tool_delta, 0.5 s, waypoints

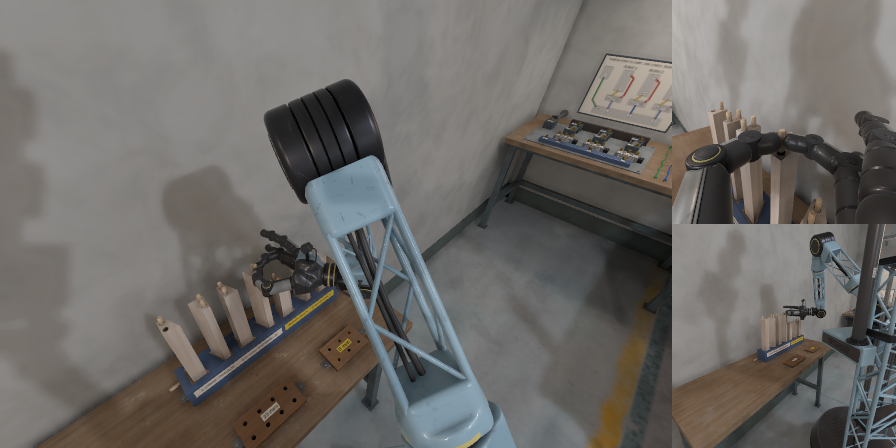R -203 586 533, -99 0 12, 12 1 99, 1, tips 0 -15 157, 30 100 174, 0 9 160, -30 106 172. Base. Camera 909, 0 64 77, 100 0 0

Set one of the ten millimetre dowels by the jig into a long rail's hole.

R497500499500500500499t500503498i500500500m500496498r500505496 B500500500
